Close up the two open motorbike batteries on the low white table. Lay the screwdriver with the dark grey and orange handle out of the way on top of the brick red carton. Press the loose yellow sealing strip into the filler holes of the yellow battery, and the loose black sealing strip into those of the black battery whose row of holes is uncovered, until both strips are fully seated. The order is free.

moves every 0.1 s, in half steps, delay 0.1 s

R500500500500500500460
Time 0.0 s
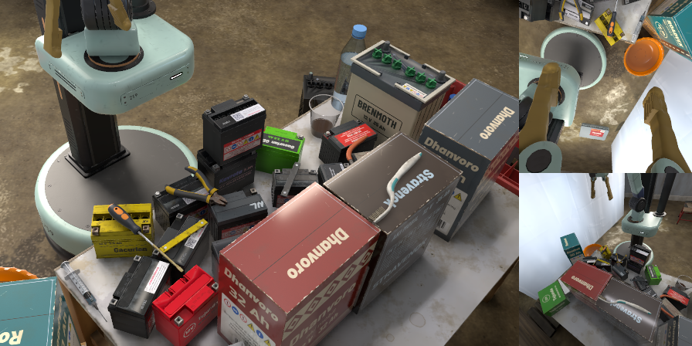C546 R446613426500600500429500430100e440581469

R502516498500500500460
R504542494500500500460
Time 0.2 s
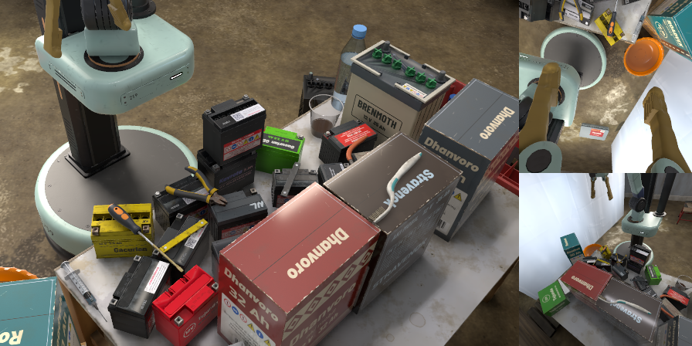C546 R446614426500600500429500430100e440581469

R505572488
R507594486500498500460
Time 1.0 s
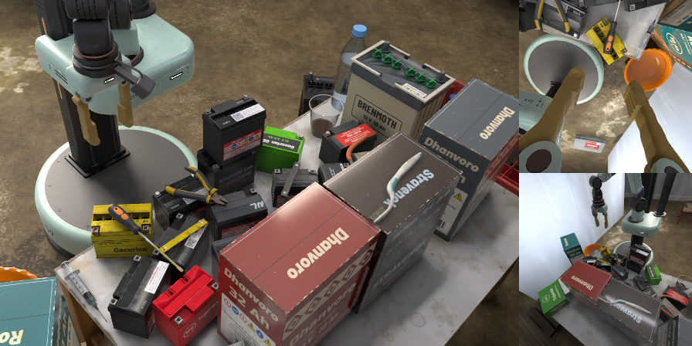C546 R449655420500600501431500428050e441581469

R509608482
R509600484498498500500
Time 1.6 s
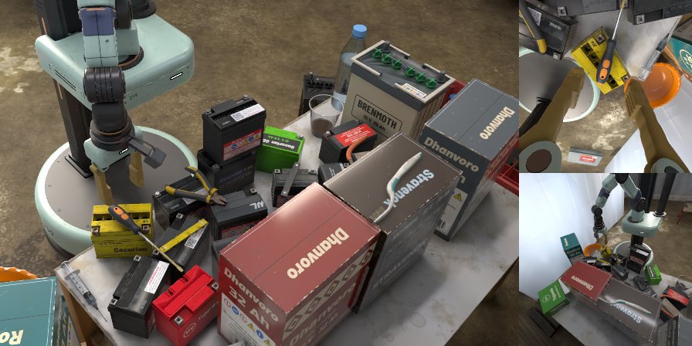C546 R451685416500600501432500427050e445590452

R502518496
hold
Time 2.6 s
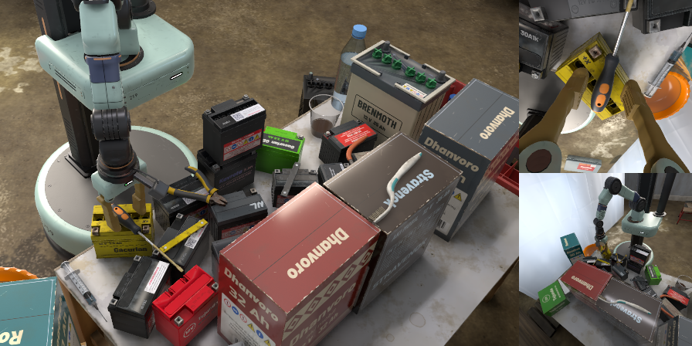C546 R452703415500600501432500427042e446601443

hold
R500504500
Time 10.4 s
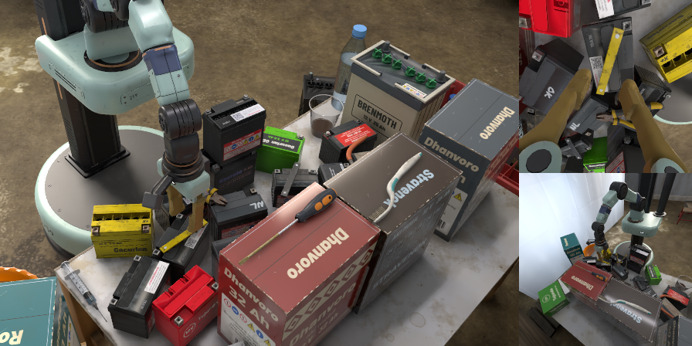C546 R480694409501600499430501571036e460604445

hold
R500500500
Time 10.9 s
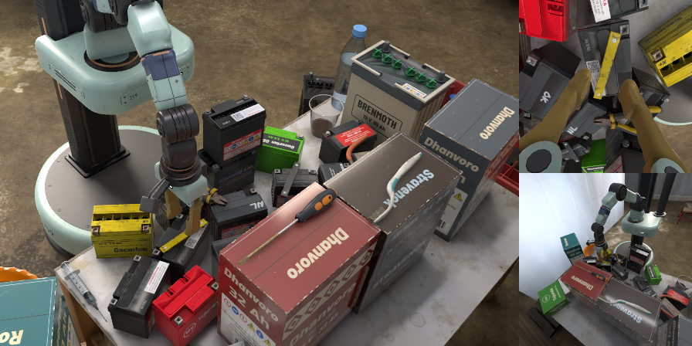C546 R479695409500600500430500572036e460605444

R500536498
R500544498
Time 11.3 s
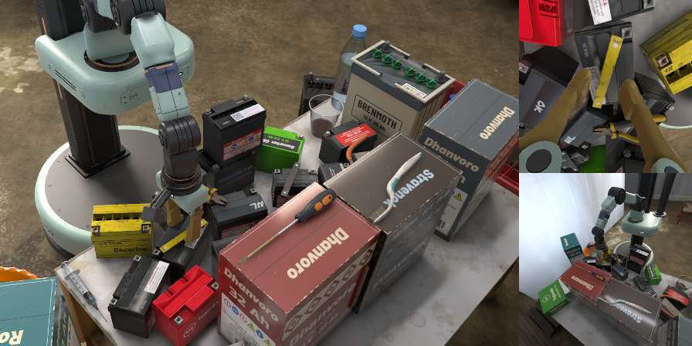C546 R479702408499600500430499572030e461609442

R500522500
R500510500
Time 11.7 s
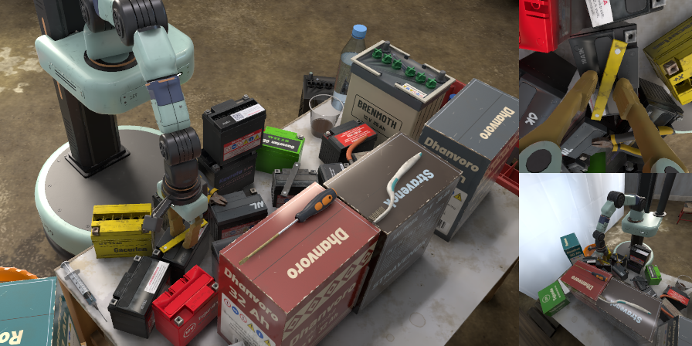C546 R479707408500600500430500572022e462612441

R500504500500500500490
R500504500500500500490
R500504500500500500490
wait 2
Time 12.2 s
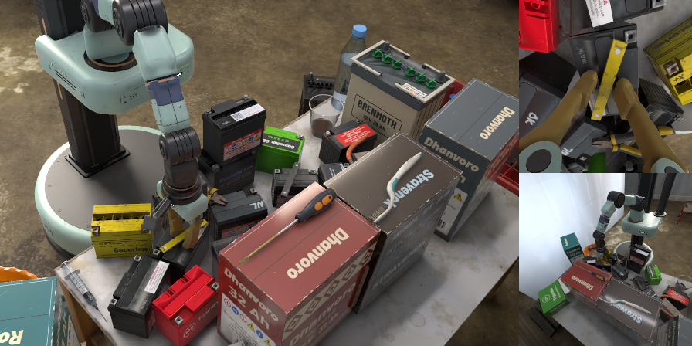C546 R479707408500600500430500572022e462612441

R500502500500500500492
R500502500
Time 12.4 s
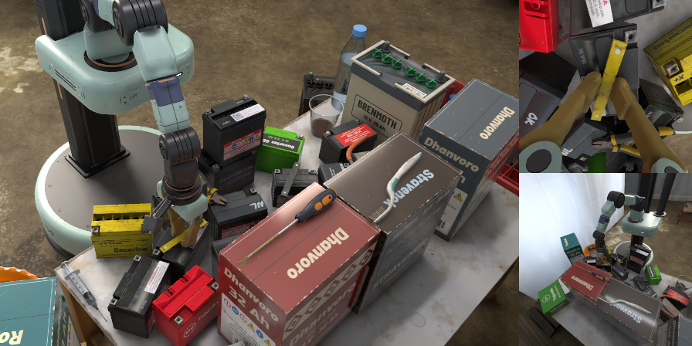C546 R479707408500600500430500571013e462612441

hold
R500502500500500500496
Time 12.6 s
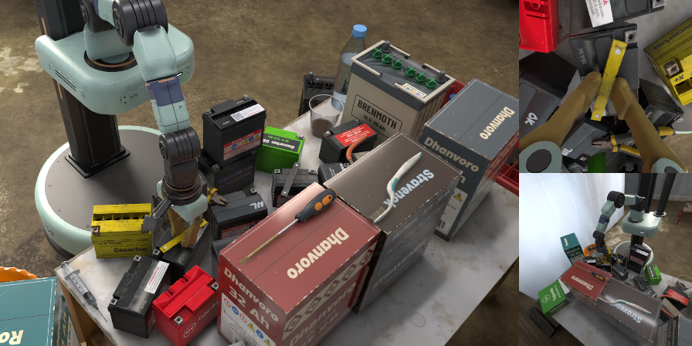C546 R479707408500600500430500571013e462612441

hold
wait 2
R490478503500508500500
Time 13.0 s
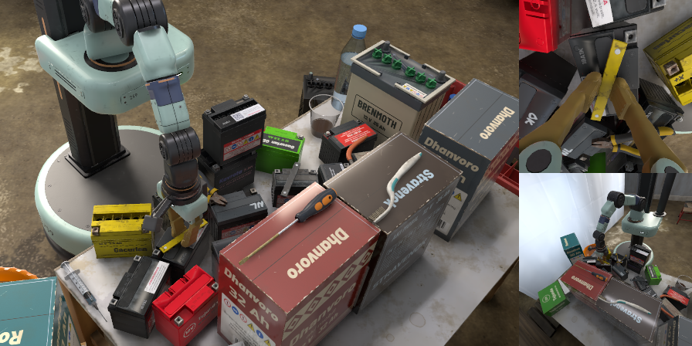C546 R479707408500600500430500571012e462612441

R474454507500518500500
R445448513500536500500
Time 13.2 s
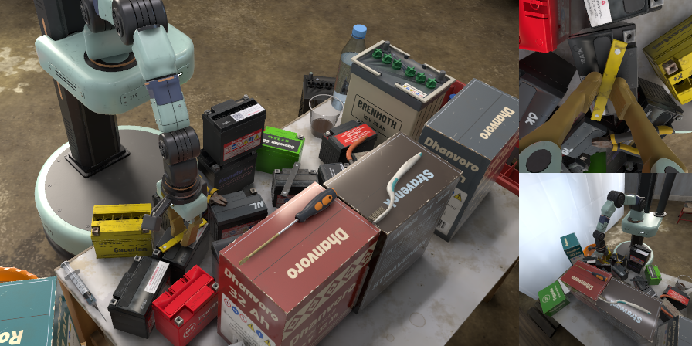C546 R478705409500600500432500573012e461611441

R423456520502554500500
R415468524502560500500
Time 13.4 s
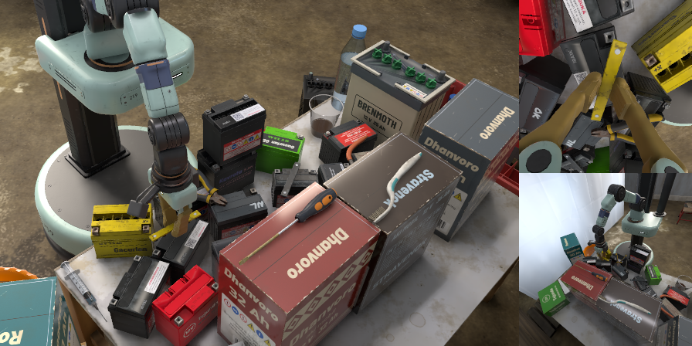C546 R473699410500600499441501581012e458605443

R419476524502558502500
R427482520502548504500
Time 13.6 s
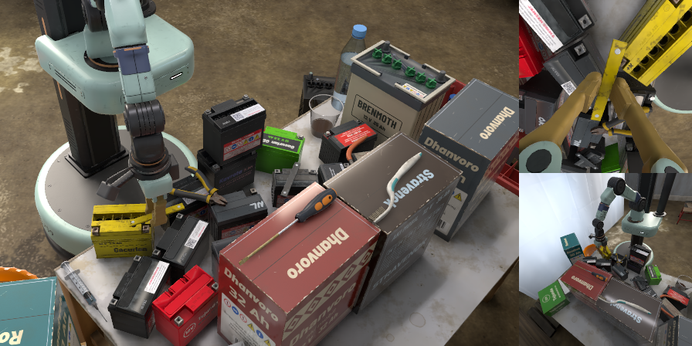C546 R466696412501600499455501589012e452599445

R437486517502538502500
R453488514500524502500
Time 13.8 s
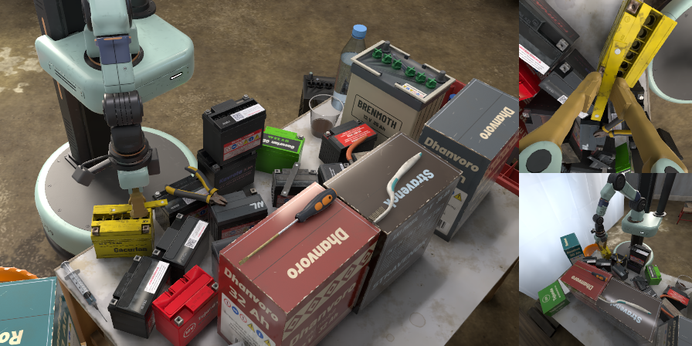C546 R456694415501600500478501597012e448596447

R470492508500514502500
R486496503
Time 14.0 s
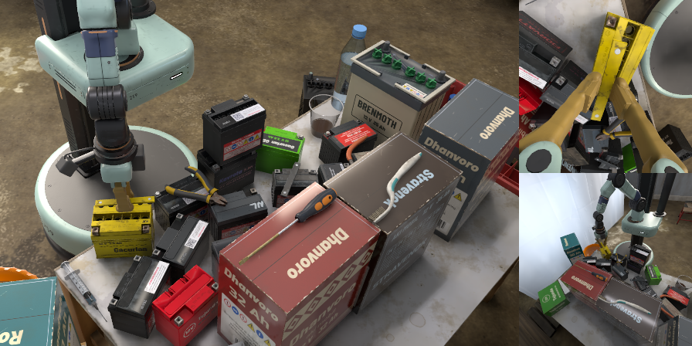C546 R451692416501600500487501599012e445594448

hold
hold
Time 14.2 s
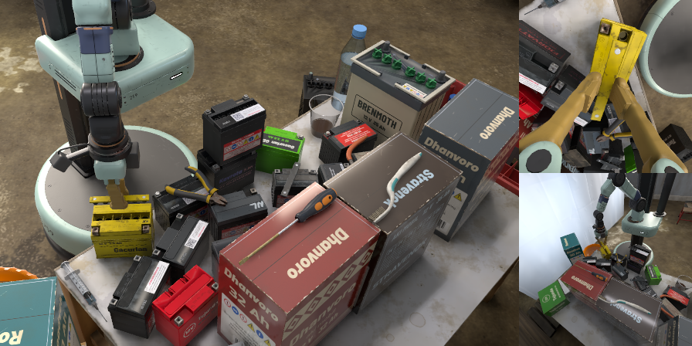C546 R449692417500600500490500599012e444593449

R500500500
R498504502
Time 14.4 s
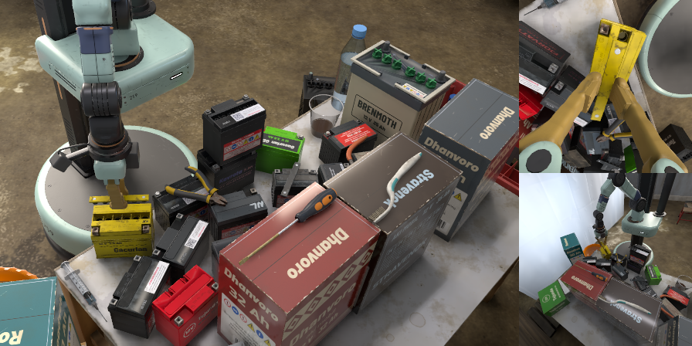C546 R449692417500600500490500599012e444593449

R495526510
R493550518
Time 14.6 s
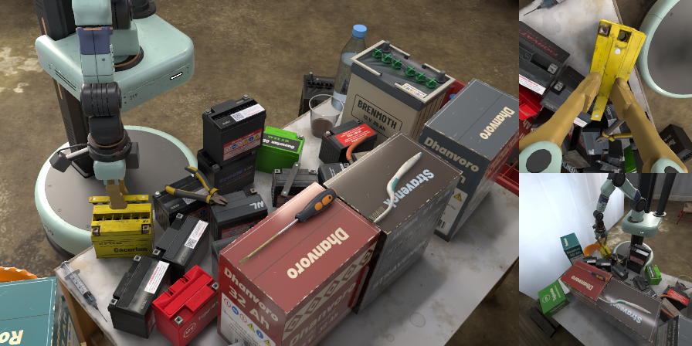C546 R449693417500600500490500599012e444594449

R493558516
R495552512
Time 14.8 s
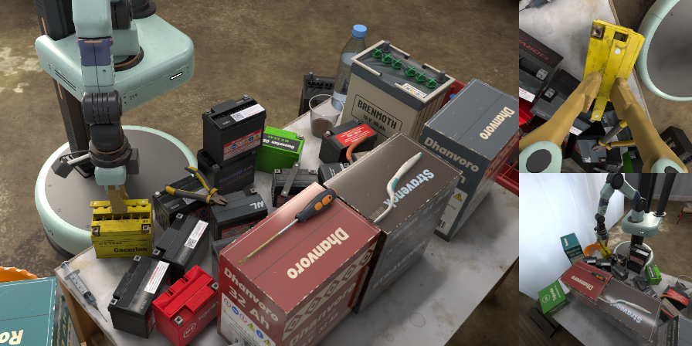C546 R448699419500600500490500599012e444596446

R498538506
R500524502500500500510
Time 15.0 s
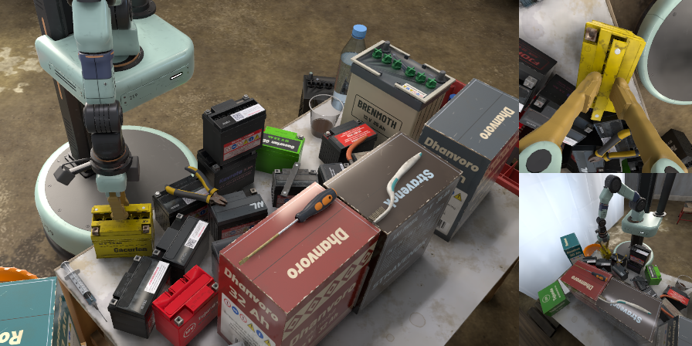C546 R448704420500600500490500599012e444599443

R500512500500500500507
hold
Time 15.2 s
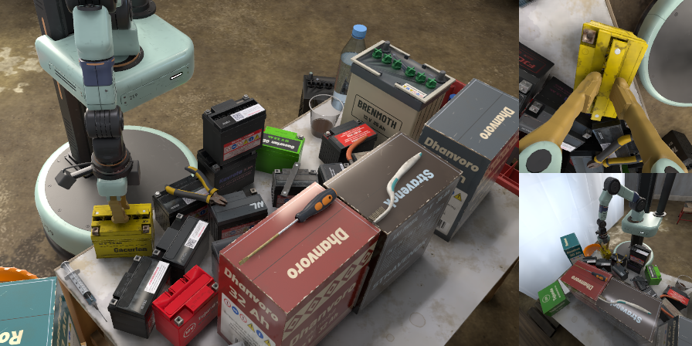C546 R448706420500600500490500599012e445601442

R500500500
hold
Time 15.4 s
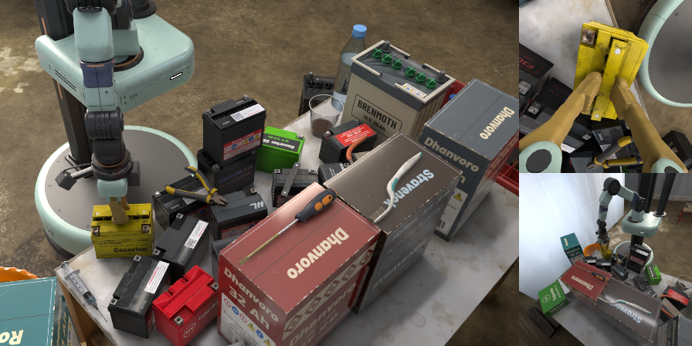C546 R448707420500600500490500599017e445602442

hold
hold
R500496500
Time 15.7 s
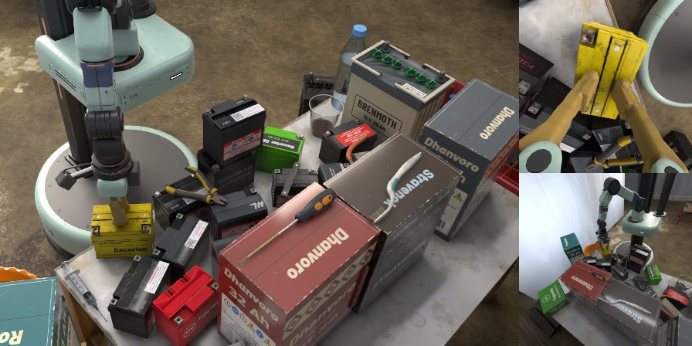C546 R448707420500600500490500599019e445601442

R500492500500500500490
R500494500500500500481
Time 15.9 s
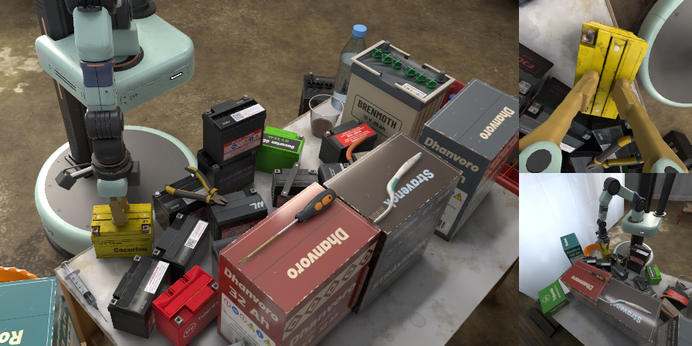C546 R448706420500600500490500599019e445601442

hold
hold
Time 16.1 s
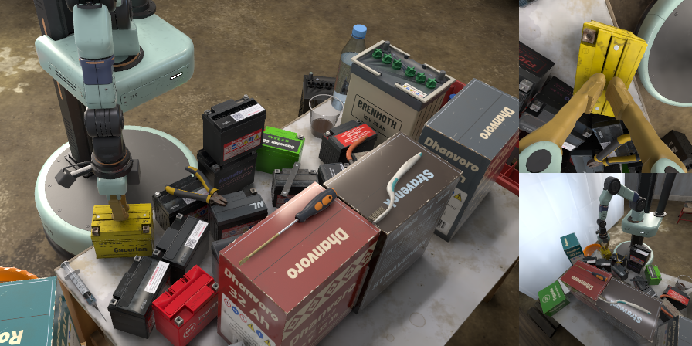C546 R448706420500600500490500599000e444601442

hold
hold
R500506500
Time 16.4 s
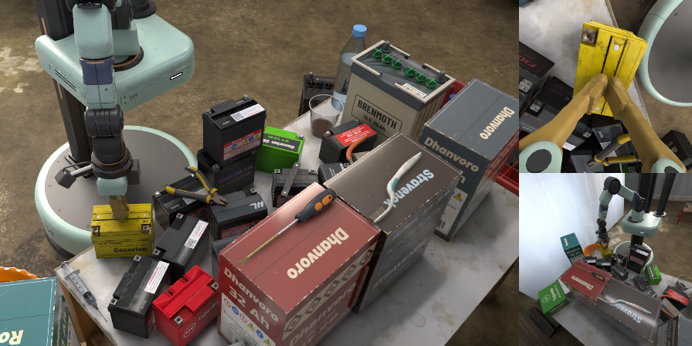C546 R448706420500600500490500599000e444601442

R502512500
R502514500
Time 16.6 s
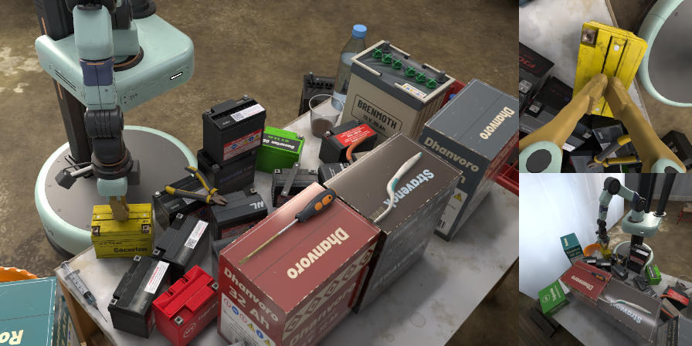C546 R448706420500600500490500599000e445601442

R500512500
R500514500
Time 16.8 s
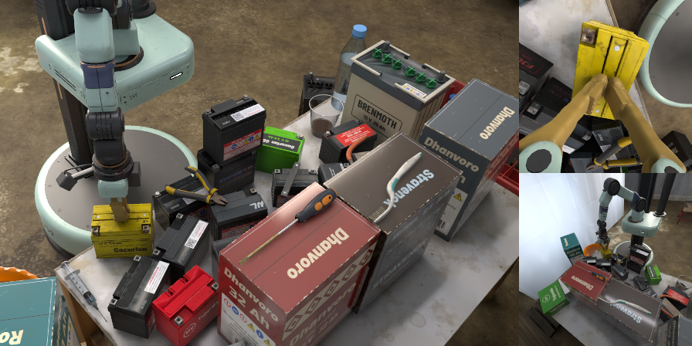C546 R448707420500600500490500599000e445602441

R500518500
R500518500
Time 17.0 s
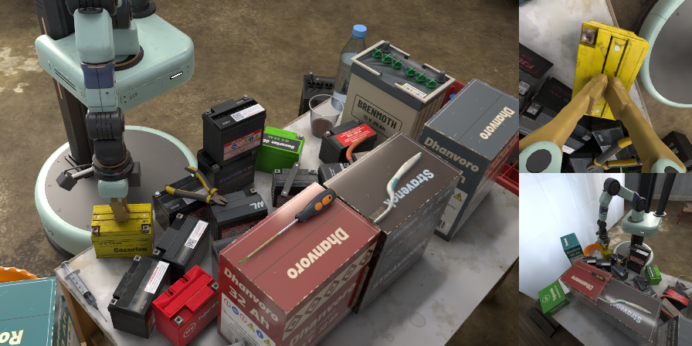C546 R448707420500600500490500599000e445602441

R500520500
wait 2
R500502500
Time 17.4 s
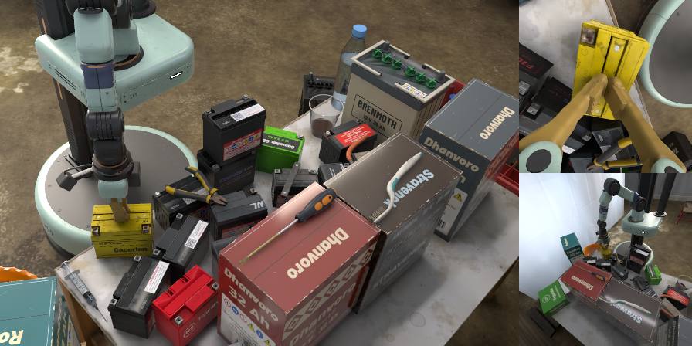C546 R448707420500600500490500599000e445602441

R504486498500498500530
R530470496500492500500
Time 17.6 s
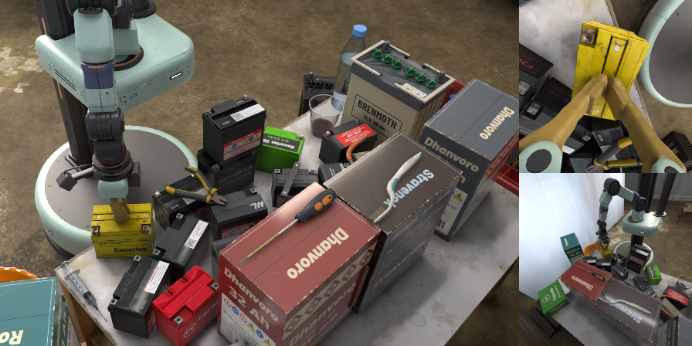C546 R448707420500600500490500599000e445602441

R560460497500484500500
R588462503500474500500
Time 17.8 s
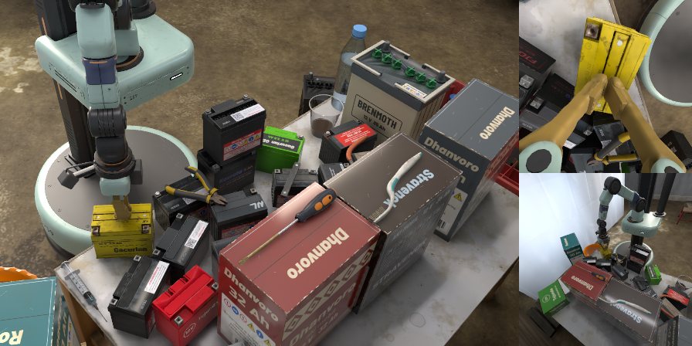C546 R450704420500600500487500599000e446600443

R606466511500466500500
R615470524500460498500
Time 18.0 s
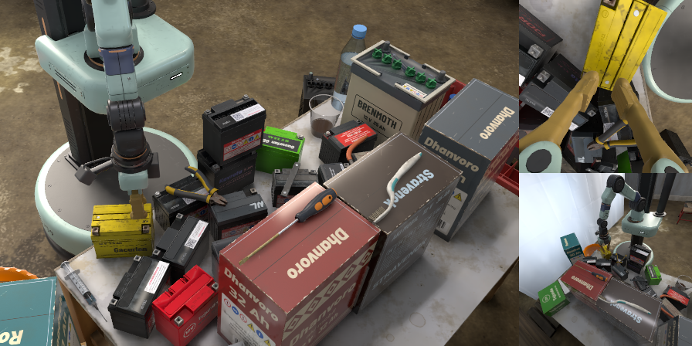C546 R459700420499600500479500598031e451598446

R617474532502456498500
R614480536502452498500
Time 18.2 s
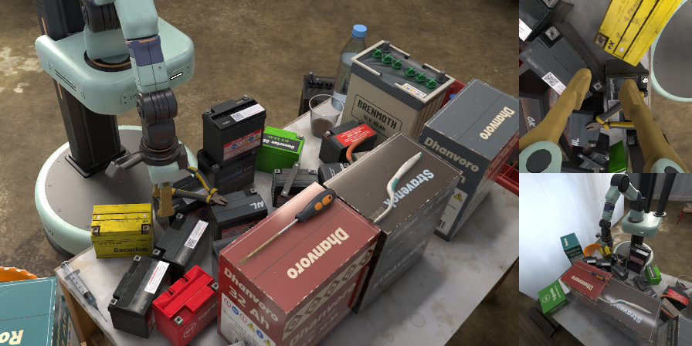C546 R471697422499600499465500594036e458597449

R614484540502448498500
R614488546502448496500
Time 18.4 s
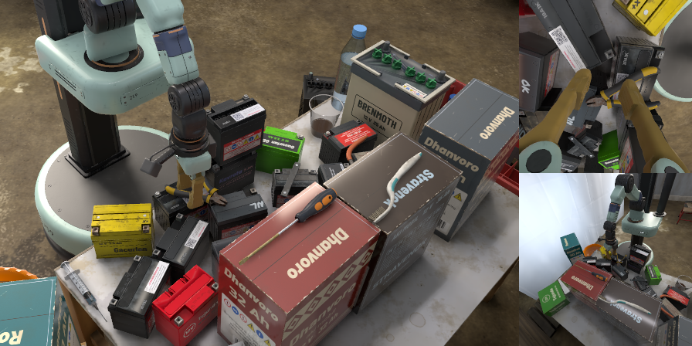C546 R483695426498600500449500586036e464598453

R612494550502448496500
R611500552500450496500
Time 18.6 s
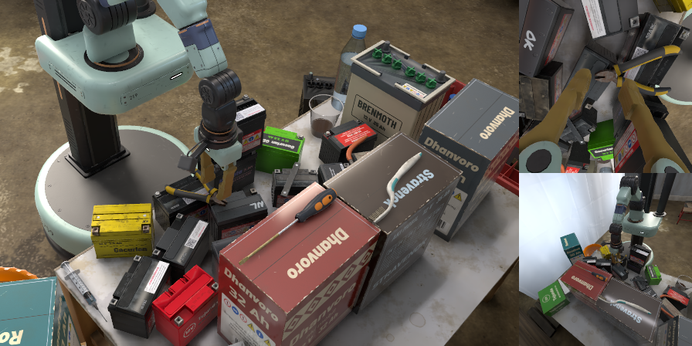C546 R496693430499600500434499575036e469599456

R607504556500454498500
R599510557502458498500
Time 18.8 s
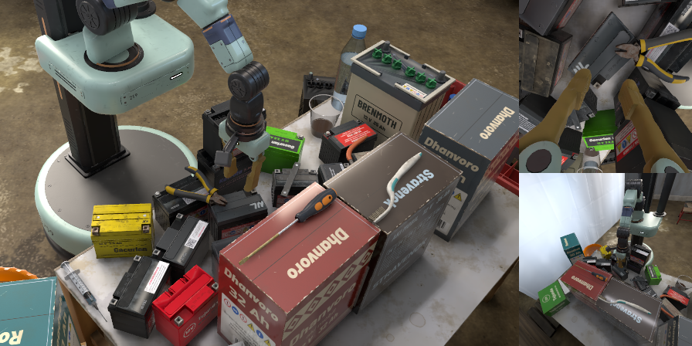C546 R507693436499600499421500561036e475603459

R589518557502464498500
R574522550502474496500
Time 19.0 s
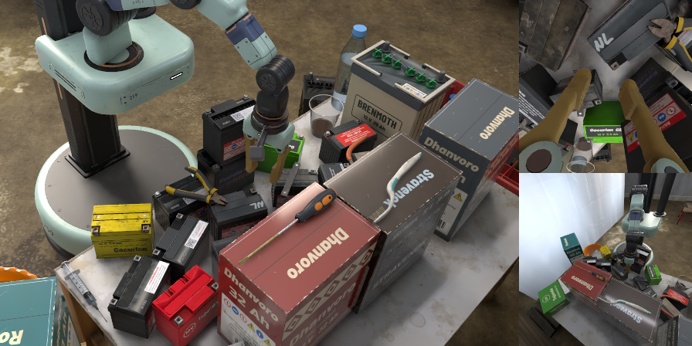C546 R518694442499600499412499548036e481608463

R556520541502482496500
R537516528502488498500
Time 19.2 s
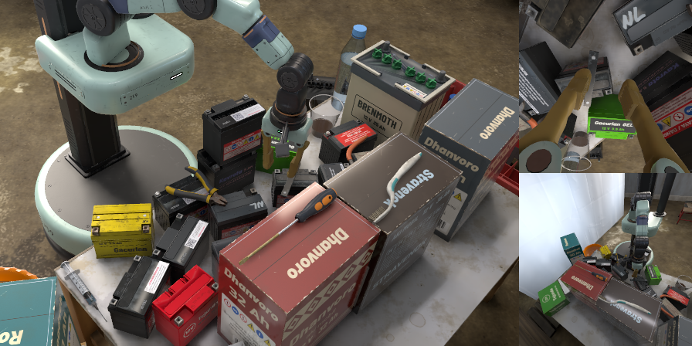C546 R526696447499600499408499539036e485614466

R523512519500492498500
R512508509
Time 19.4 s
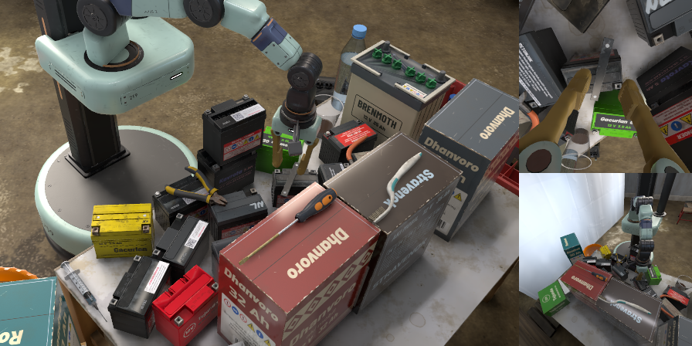C546 R530698451499600500406499535036e487618467

R504502502
hold
